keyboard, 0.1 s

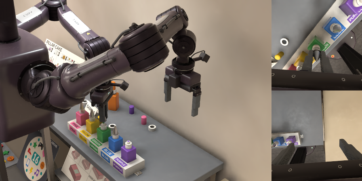R 142 612 1082, 0 100 0, 63 0 -78, 110. L -127 780 1285, 0 100 0, -29 0 -96, 17. Base. Camera 920, 0 46 89, 100 0 0

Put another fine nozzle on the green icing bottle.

L> a1 f3 x4
